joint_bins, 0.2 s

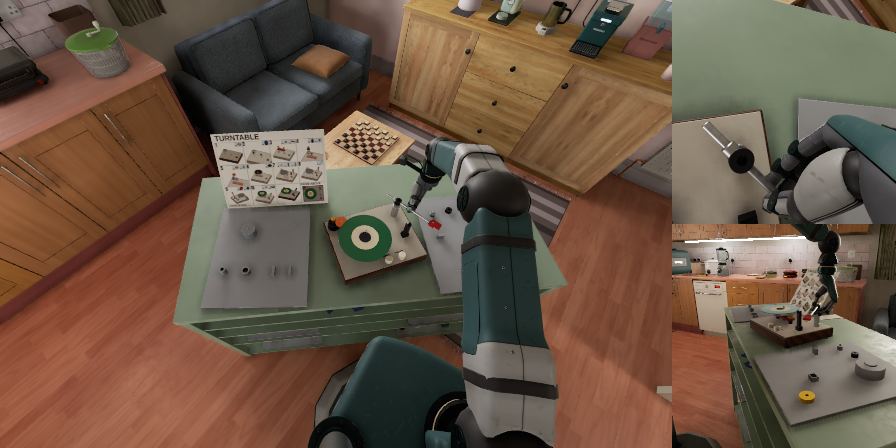R joints -25 67 59 55 27, 596 285 131, -62 1 -79, 79 -4 -62, 3, tips 15 38 125, 24 55 125, 7 56 125. Torso joints 806. Base. Head 32 58. Camera -2 210 903, 45 28 -85, 53 -85 0

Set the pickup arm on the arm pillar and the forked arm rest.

128 122 139 124 155 0 128 128 128 128 128 128 128 128 128 128 128 128 128 128 128
